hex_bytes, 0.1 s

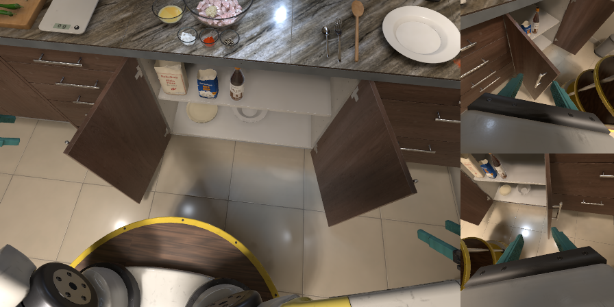R 521 687 81, -16 82 55, 96 0 28, 70. L -632 683 363, 63 71 31, 43 1 -90, 70. Camera 1586, 0 92 39, 100 0 0

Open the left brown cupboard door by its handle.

done
